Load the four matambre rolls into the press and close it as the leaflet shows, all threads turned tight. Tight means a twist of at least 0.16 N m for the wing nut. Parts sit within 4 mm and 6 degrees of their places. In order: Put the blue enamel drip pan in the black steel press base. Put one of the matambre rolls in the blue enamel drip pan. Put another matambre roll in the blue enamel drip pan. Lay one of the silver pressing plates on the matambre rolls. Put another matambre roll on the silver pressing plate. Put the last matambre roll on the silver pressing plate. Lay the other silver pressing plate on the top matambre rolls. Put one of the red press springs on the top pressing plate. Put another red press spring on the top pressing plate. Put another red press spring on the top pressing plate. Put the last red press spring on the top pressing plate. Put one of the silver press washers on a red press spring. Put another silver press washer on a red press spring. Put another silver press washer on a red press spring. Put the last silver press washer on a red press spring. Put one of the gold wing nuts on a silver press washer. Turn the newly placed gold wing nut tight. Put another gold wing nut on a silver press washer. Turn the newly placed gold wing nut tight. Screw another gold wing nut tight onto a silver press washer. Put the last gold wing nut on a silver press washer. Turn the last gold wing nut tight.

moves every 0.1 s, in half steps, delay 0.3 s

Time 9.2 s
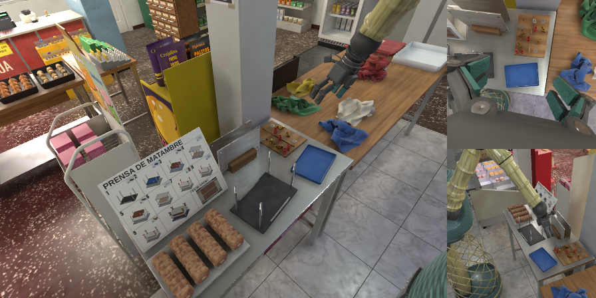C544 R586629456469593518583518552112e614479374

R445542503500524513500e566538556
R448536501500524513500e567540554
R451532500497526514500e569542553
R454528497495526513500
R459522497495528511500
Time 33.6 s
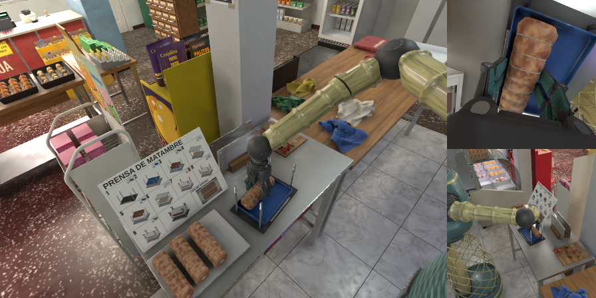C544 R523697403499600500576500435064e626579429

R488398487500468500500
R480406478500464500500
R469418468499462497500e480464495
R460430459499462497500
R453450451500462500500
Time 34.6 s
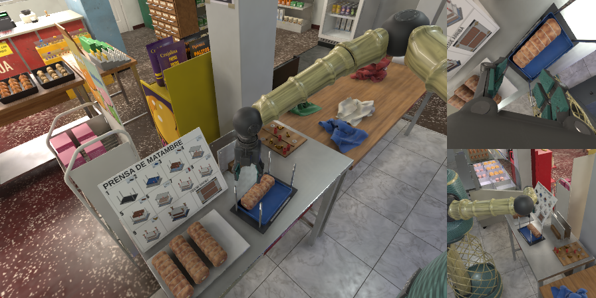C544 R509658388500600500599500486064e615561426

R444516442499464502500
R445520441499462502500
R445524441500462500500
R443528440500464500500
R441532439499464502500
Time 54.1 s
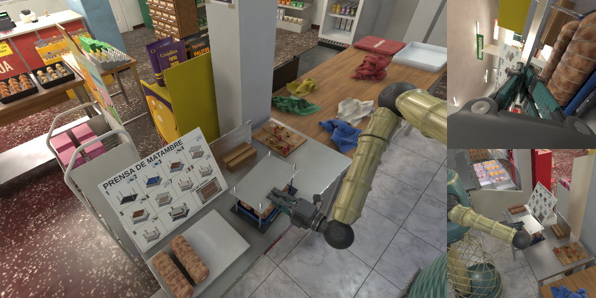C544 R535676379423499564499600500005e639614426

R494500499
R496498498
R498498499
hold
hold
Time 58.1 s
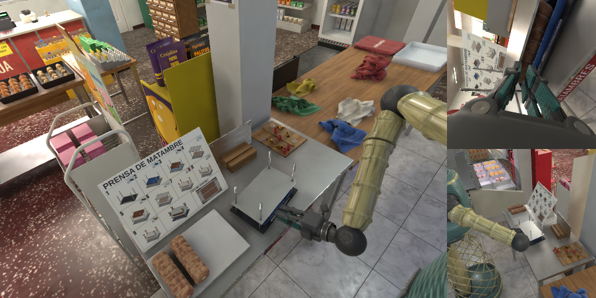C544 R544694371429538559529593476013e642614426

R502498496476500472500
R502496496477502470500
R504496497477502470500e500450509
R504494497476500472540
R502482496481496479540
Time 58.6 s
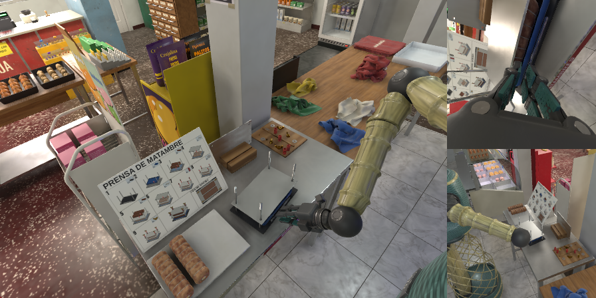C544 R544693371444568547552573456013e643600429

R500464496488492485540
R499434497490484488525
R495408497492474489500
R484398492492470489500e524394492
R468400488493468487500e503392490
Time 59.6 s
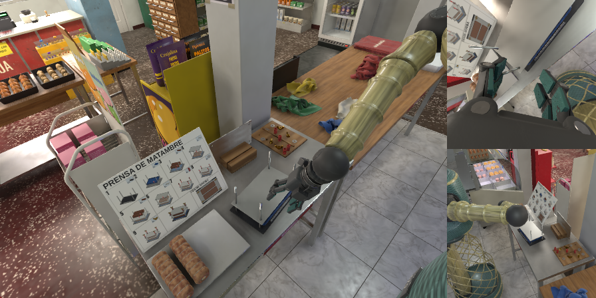C544 R535661366459590514585543471066e642556427

R413496467498466486500e394470480
R415506468498466486500
R417514469500466487500
R417518469500466487500
R418520467502466487500
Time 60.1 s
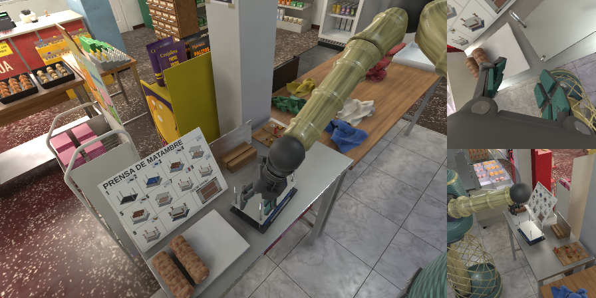C544 R512657357470595500595530500066e612543421

R418524467502466487500e401526470
R417528469504466488500e404536469
R413528469505466489500
R413532467506466488500
R413536465506466488500
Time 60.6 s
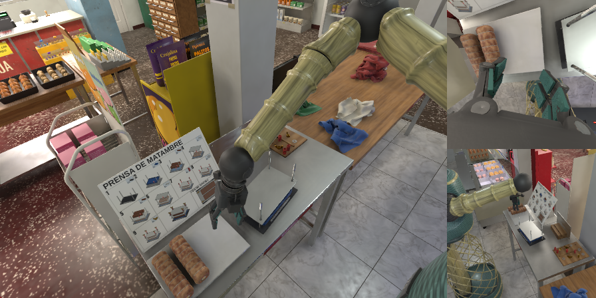C544 R489663348484599494593517532066e584547412

R412542466507468490500
R414550470508470493500
R426556474508474493500
R454558484505482496500
R483550494503490499500
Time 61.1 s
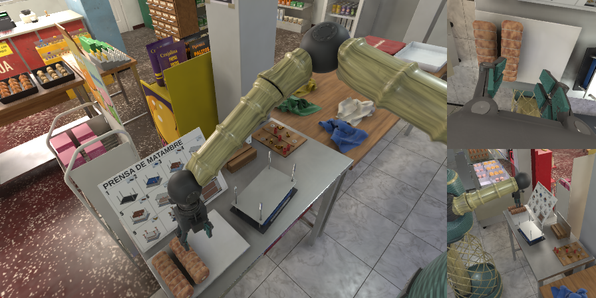C544 R464674339497600497580504560066e556560397

R497528501
hold
R502500501502500501500
hold
R500500500
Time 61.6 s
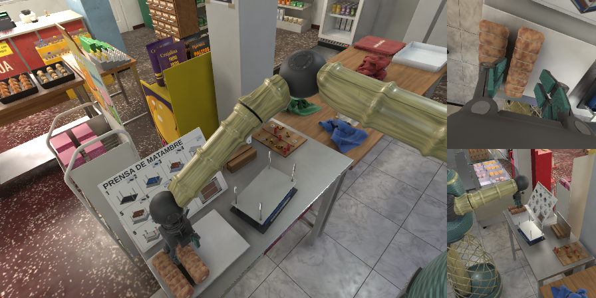C544 R458685336500600499574500567066e548569392

hold
hold
R502500501
hold
hold
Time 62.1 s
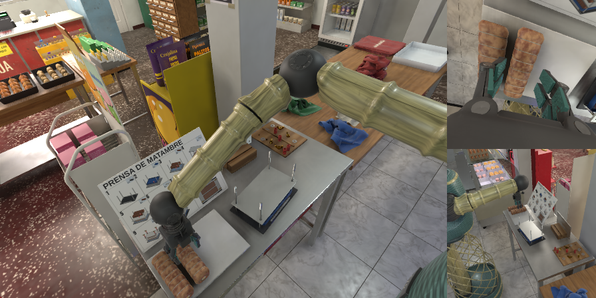C544 R458685336500600500574500567066e548568391

R501516498
R502532496
R502544496
R502546496500502500500
R502542496
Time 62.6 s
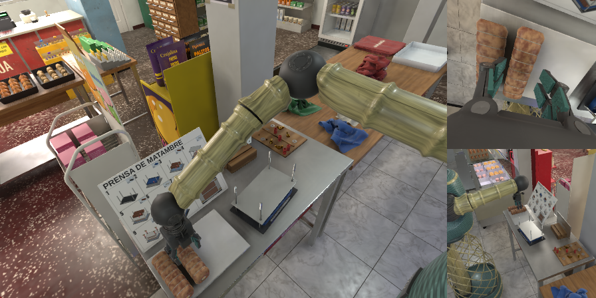C544 R459688336500600500574500567066e547570391

R501532498
R501520498
hold
hold
R500498500500500500483
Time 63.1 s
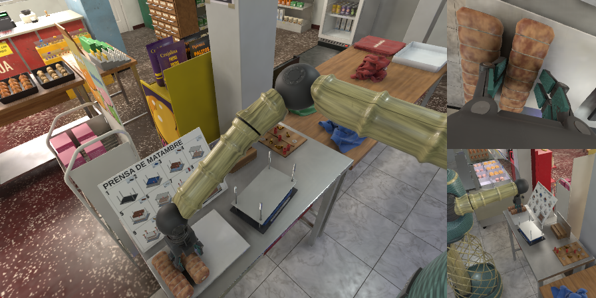C544 R459698336500600500575500567066e546577390

hold
hold
hold
hold
hold
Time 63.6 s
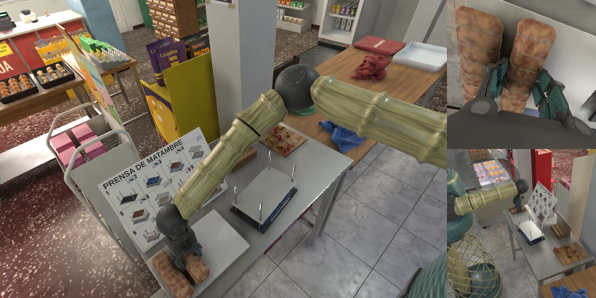C544 R459698336500600500574500567054e546577390

R500476500500500500494
R501448503500502500500
R505418507500510500500
R514402512500522500500
R526398524500530500500
R538408540500534500500
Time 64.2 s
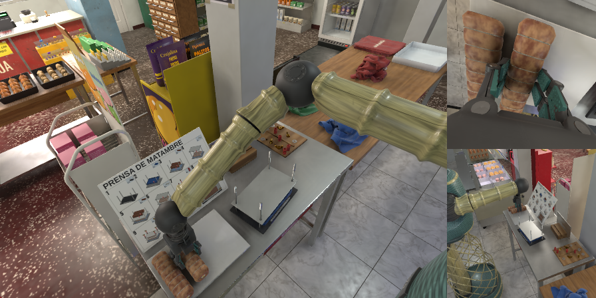C544 R459691336500600500576500566054e548570392

R548422551498536499500e564434537
R554432557498538499500e567440536
R558444559501538498500e570448535
R559452561501538498500e570454534
R560460562501538498500e571462532
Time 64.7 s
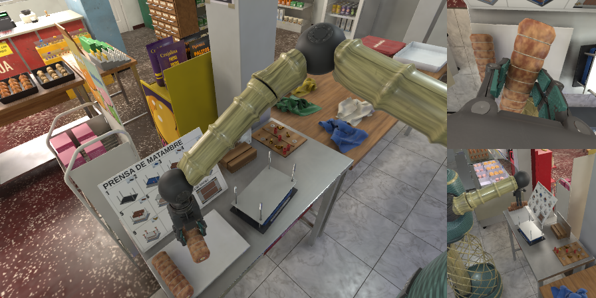C544 R469667346499600500592501540054e563552401

R560464562500538500500e572464530
R560468562498538499500e573468528
R562472563499538497500
R562476563501536498500
R562476563500536500500
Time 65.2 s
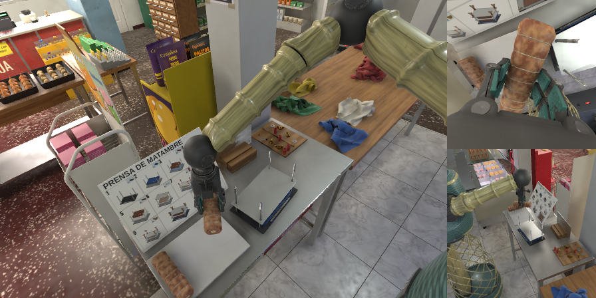C544 R485656363499600500600501505054e584541410

R564476564500538500500
R566478565501538498500
R568482570501536498500
R569488571501536498500
R571500572501536498500
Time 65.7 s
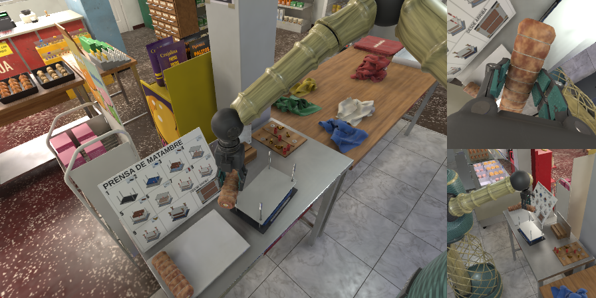C544 R502650381499600500595501469054e606535416

R568512570500532500500
R549528550500524500500
R528538525501518498500
R507524508
R498506499
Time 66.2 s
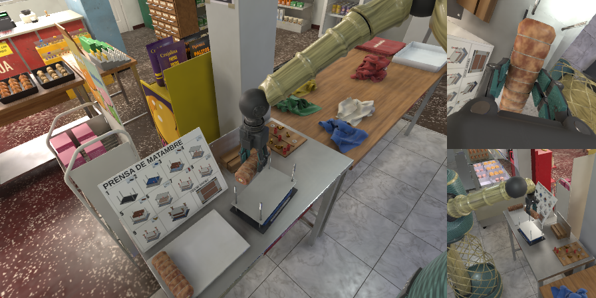C544 R521651401499600500580500440054e626536420

hold
hold
hold
hold
R497496496
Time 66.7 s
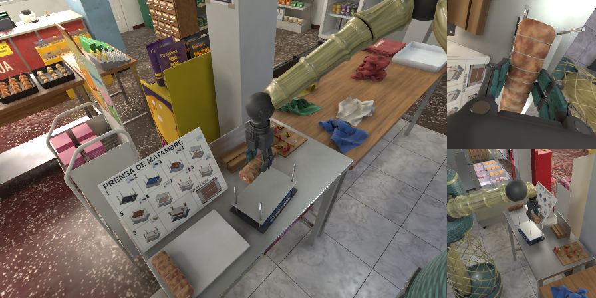C544 R523655403500600500577500436054e626537421

hold
R497496496
hold
hold
hold
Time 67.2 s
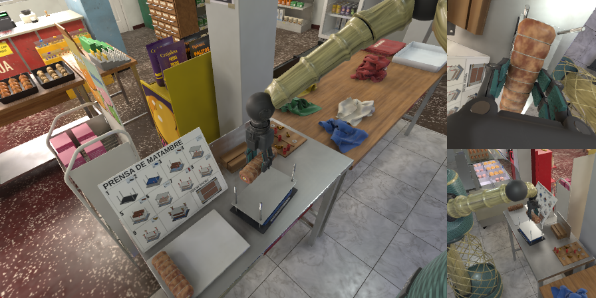C544 R523655403500600500577500436054e625537421

R503514499
R503536499500502500500
R500560500
R500576500
R500578500
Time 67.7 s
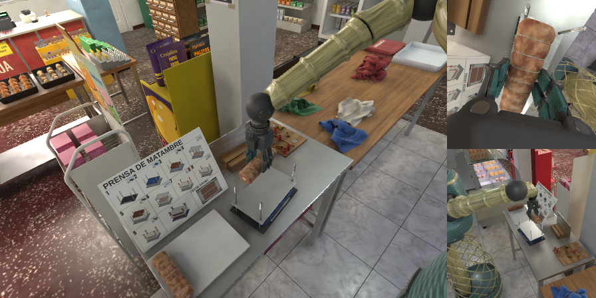C544 R523658402500600500577500436054e624539421

R501568498
R502550496
R501536498
R502528501
R500524500
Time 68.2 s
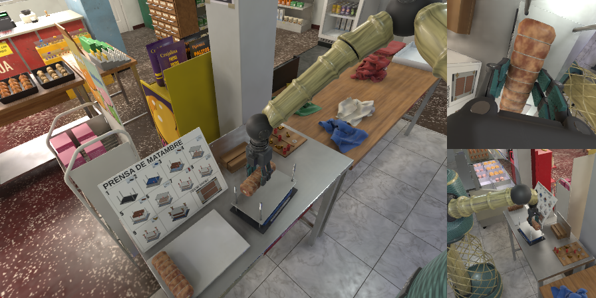C544 R523678403500600500576500435054e617549423

R501514498
R501506498500500500510
hold
R499500497
hold
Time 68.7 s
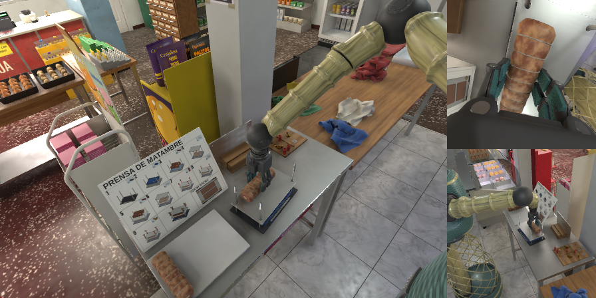C544 R523684403500600500576500435054e615552424

hold
hold
R500500500
hold
R502500501
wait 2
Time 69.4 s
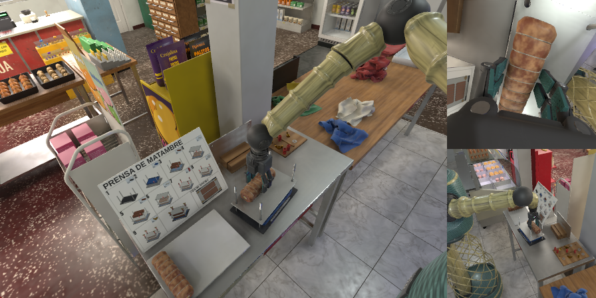C544 R523685403500600500576500435064e615552424

hold
R501476498
R499450497500498500500
R491424491500490500500
R482412482500482500500
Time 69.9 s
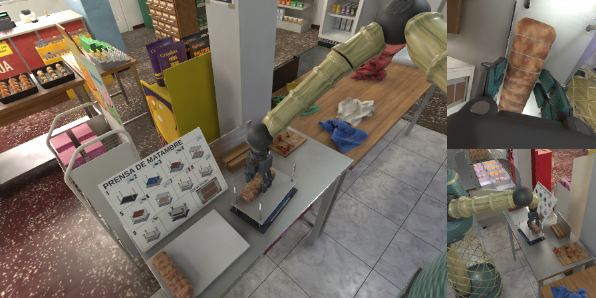C544 R523683403500600500576500435064e616551424

R462418465500476500500
R444436447500470500500
R431456433500466500500
R427472427500466500500
R425486426498466499500
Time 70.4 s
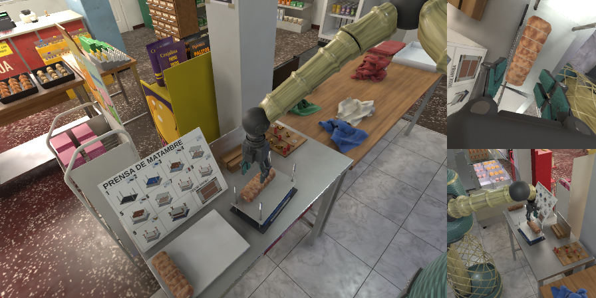C544 R516662395500600500587500450064e615540420

R425494426498464499500
R427500427500464500500
R429506428499464502500
R428508430499462502500
R430512431499462502500
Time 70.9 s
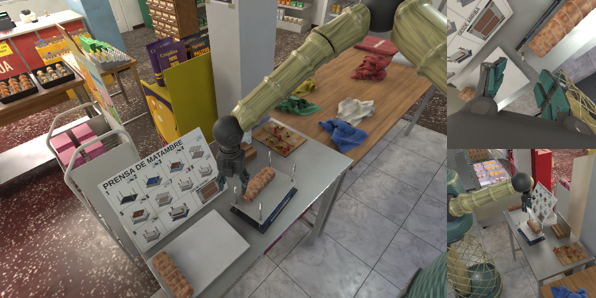C544 R496659375501600500598499482064e592541414

R428512430501464503500
R429514428501464503500
R429516428500464500500
R429520428500464500500
R429522428499464502500
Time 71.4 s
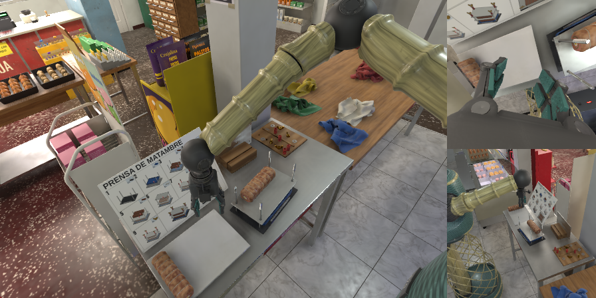C544 R476662355500600500598500518064e570547404

R427526427499464502500
R429530428501466503500
R431538429501468503500
R434548435499470502500e435550442
R444558447499474502500
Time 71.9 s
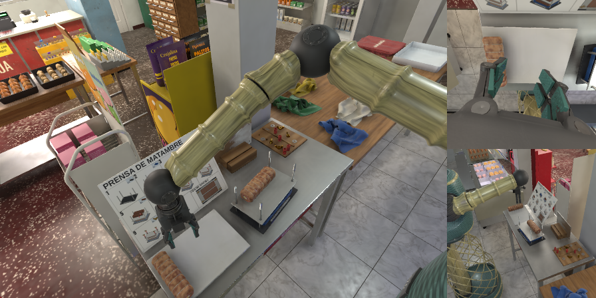C544 R456668335501600500587499550064e549559391

R467560468499482502500
R488554487501490503500
R500530500501496503500
R502510501
hold
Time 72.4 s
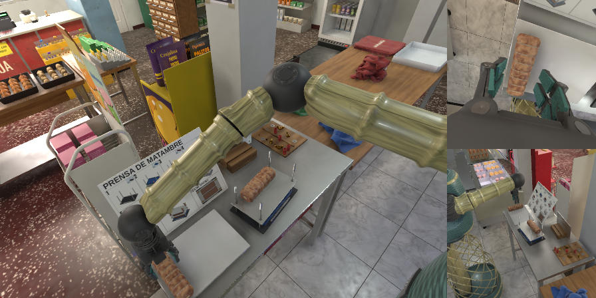C544 R444683323501600500574500567064e536572379

hold
R506516496
R513532493500498500500
R513542491500496500500
R511544492
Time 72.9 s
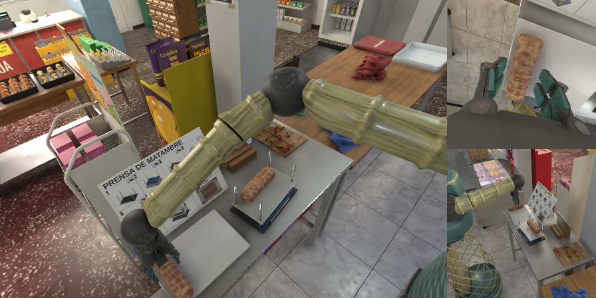C544 R444686323500600500574500568064e536573379

R507542495
R503534499
R502520501
hold
hold
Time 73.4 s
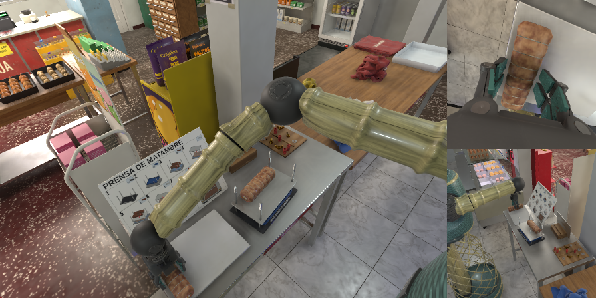C544 R447697321500600500573500569064e535580378

R500498500500500500485
hold
hold
hold
hold
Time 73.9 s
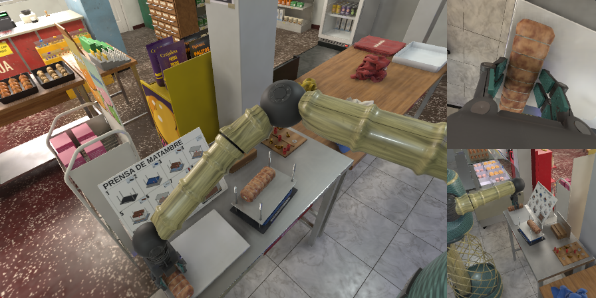C544 R447698321500600500573500569056e535581378

hold
R501478498500500500494
R502450501
R506422505500508500500
R515404510499518502500e523428521
R533402523496526503500
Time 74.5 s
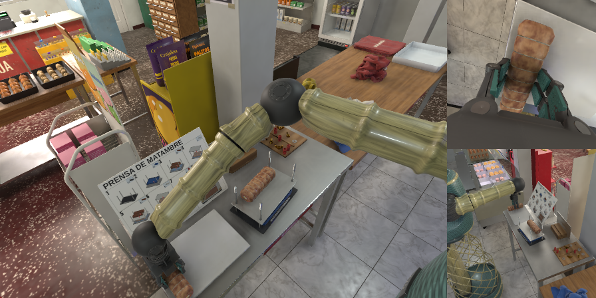C544 R447693322500600500573500569054e536577379

R550414539496530503500
R562428550496532503500
R570436556496534503500
R575448556499536502500
R578454558499536502500
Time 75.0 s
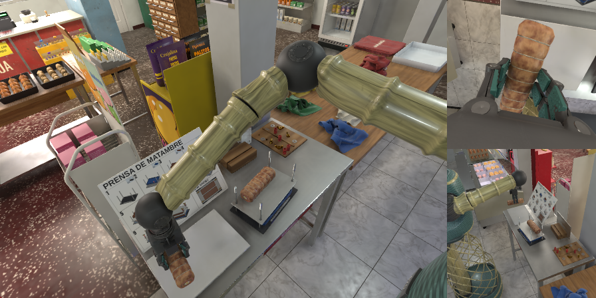C544 R457670330496600498587504549054e549558390

R577462560498536504500
R579468560498536504500
R579472560498536504500
R577474560498538504500
R578478558501538503500
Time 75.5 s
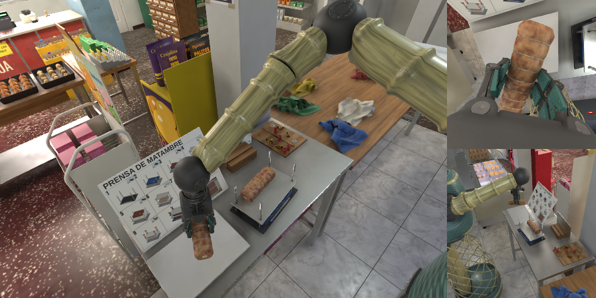C544 R478659346492600499598508517054e572544404

R578478558501536503500
R579480560501536503500
R581482561501536503500
R581482561503536504500
R582484564503536504500
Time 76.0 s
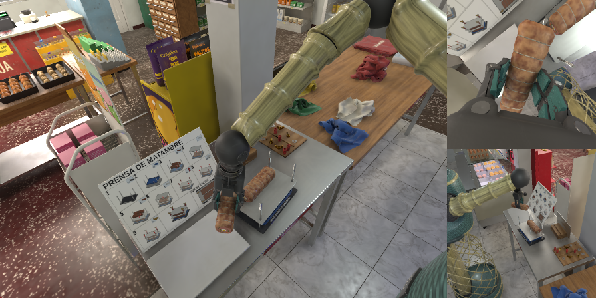C544 R500653363488599502598513482054e597535413

R583486562501534503500
R585490563501532503500
R585498563504532502500
R579506560504528502500
R560516546502522501500
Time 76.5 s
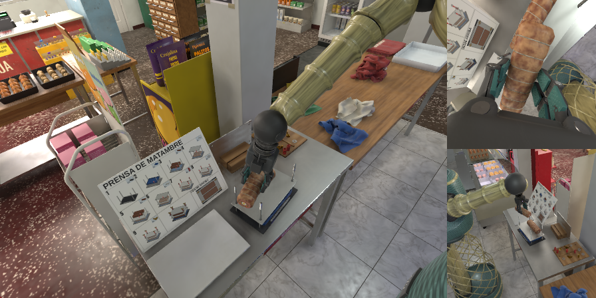C544 R523650380485599508586517451054e626530418

R537526528502516501500
R516518513
hold
R499496497
hold
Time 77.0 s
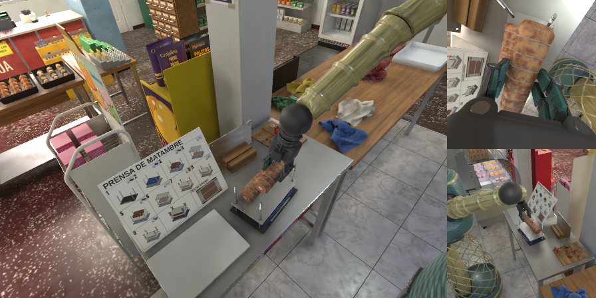C544 R537654391485598512575519437054e641533420

hold
hold
R497516501
R497536501500502500500
R497560501
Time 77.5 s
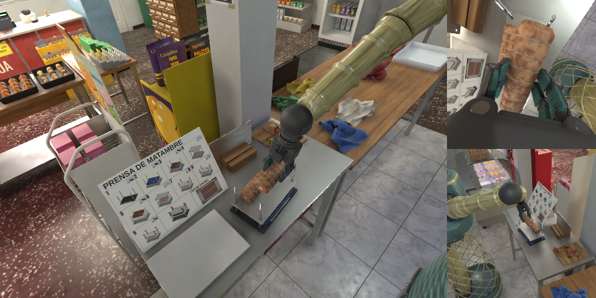C544 R537654391485598512575519437054e640533420

R500576500
R501578498
R501568498e473548513
R501554498e481540511
R501538498e487528507
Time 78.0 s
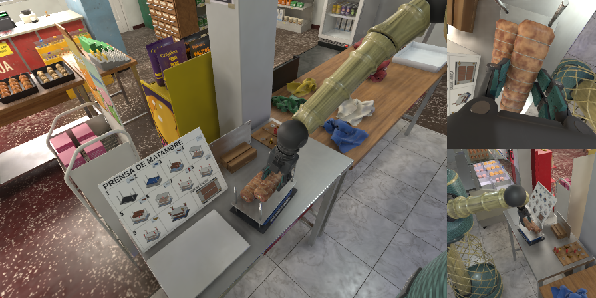C544 R536672392486598512575519436054e632542423

R501528498e491522504
R501524498
R501514498
R501506498500500500510
R501504498500500500507
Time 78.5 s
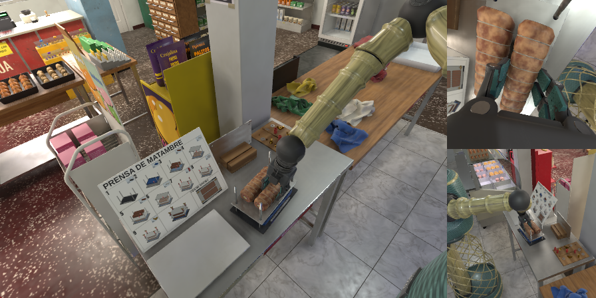C544 R536683392485598512575519436054e628550425

hold
hold
hold
hold
hold
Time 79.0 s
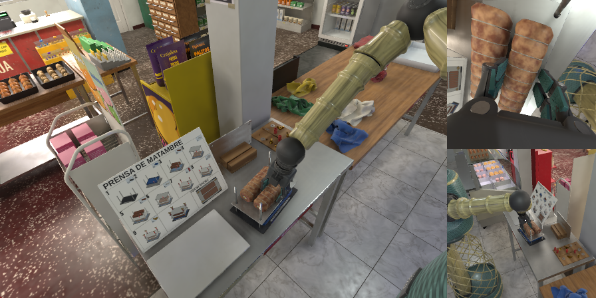C544 R536684392485598512575519436061e628550425

R505478496
R505454496
R498442508
R490442524499502497500
R472448551496506494500e506472492
R457454575495506493500e500484496
